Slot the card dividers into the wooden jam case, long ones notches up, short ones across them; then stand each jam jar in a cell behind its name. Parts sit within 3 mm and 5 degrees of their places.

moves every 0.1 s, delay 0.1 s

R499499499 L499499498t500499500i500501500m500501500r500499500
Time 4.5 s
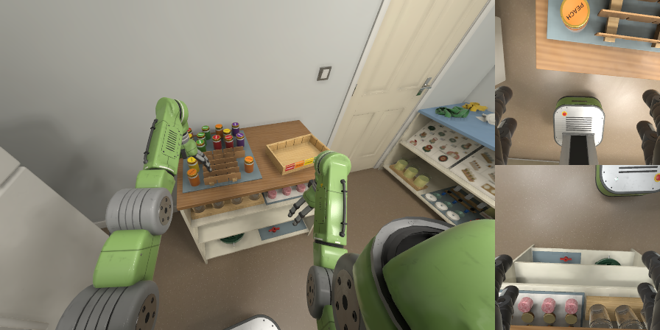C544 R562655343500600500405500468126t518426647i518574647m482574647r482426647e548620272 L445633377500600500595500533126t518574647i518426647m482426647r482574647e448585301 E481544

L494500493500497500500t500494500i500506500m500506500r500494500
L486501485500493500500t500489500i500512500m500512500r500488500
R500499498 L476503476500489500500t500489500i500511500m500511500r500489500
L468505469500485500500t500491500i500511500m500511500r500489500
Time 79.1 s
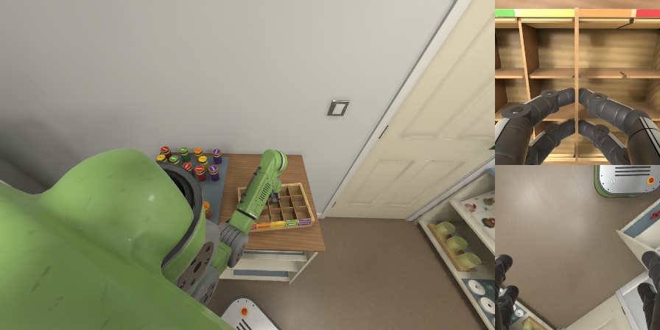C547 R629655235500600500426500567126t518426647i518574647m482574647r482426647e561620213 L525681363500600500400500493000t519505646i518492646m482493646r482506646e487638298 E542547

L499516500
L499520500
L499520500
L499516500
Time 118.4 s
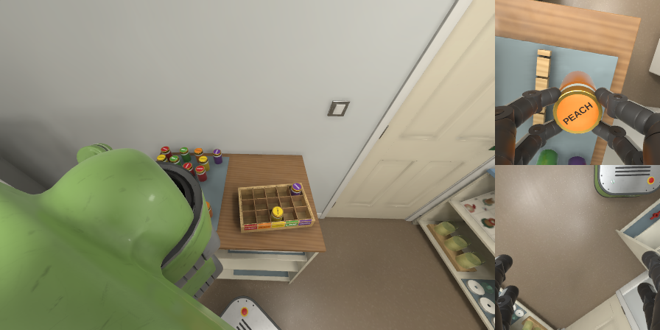C547 R630655235500600500426500567126t518426647i518574647m482574647r482426647e562621213 L386662355499600501400500491032t519524646i518476646m482478646r482522646e442614303 E542547

L548480511
L553491513
L555497512
L555499511
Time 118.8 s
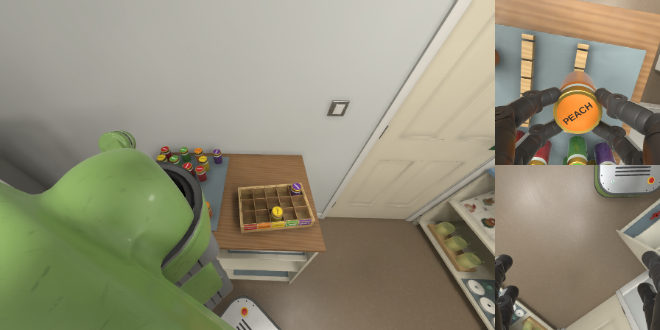C547 R629655235500600500426500567126t518426647i518574647m482574647r482426647e562621213 L407658360499600501400499491032t519524647i518476646m482478646r482522646e453615301 E542547

L555499509
L556499508
L556498507
L556498505
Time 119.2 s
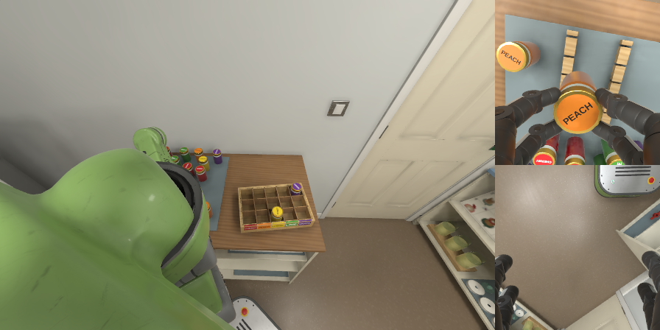C547 R629655235500600500426500567126t518426647i518574647m482574647r482426647e561621213 L431658364499600501400499491032t519524647i518476646m482478646r482522646e463617297 E542547

L556498504
L556499504
L556499503
L556499501
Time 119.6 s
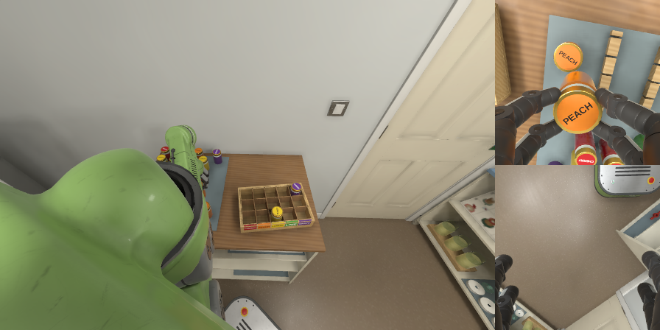C547 R629655235500600500426500567126t518426647i518574647m482574647r482426647e561621213 L454658366499600500400499491032t519524647i518476646m482478646r482522646e470619295 E542547

L555498500
L556498499
L556499498
L556499497
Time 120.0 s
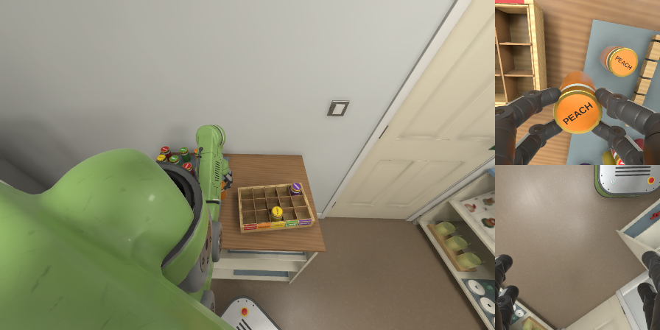C547 R629655235500600500426500567126t518426647i518574647m482574647r482426647e561621213 L478658367499600500400499491032t519524647i518476646m482478646r482522646e475621294 E542547

L555498496
L555498494
L555498494
L554499493t499482493i501525490m501524490r501478492
